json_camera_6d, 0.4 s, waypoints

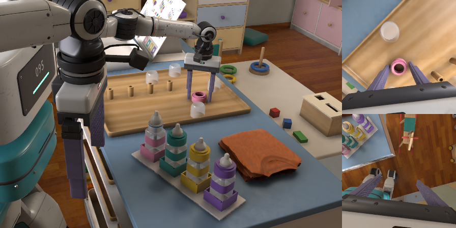R -140 84 690, -5 85 52, -6 52 -85, 128. L 108 -66 1542, -5 85 52, -98 -14 13, 69. Base. Camera 760, 5 -85 -52
{"right": {"position": [-0.140, 0.084, 0.690], "rotation": [0.997, 0.073, -0.025, -0.059, 0.517, -0.854], "gripper": 0.128}, "left": {"position": [0.108, -0.066, 1.542], "rotation": [-0.184, 0.505, -0.843, -0.982, -0.139, 0.131], "gripper": 0.069}, "base": [0.000, 0.000, 0.000]}

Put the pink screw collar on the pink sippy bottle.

{"right": {"position": [-0.140, 0.084, 0.690], "rotation": [0.997, 0.073, -0.025, -0.059, 0.517, -0.854], "gripper": 0.128}, "left": {"position": [0.108, -0.066, 1.542], "rotation": [-0.185, 0.505, -0.843, -0.981, -0.139, 0.132], "gripper": 0.044}, "base": [0.000, 0.000, 0.000]}
